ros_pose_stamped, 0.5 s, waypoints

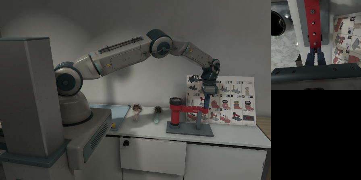R 446 -572 153, 1 0 -100, 100 3 1, 8. Base. Camera -568 -400 557, 93 20 -31, 21 -98 -2
pose: {position: {x: 0.4462, y: -0.5720, z: 0.1530}, orientation: {x: 0.698, y: 0.716, z: 0.004, w: 0.003}}
gripper: {position: 0.0077}
base: {forward: 0.0000, left: 0.0000, turn_left: 0.000}

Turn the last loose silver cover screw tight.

pose: {position: {x: 0.4460, y: -0.5712, z: 0.1526}, orientation: {x: 0.882, y: 0.471, z: 0.004, w: 0.004}}
gripper: {position: 0.0003}
base: {forward: 0.0000, left: -0.0001, turn_left: 0.000}
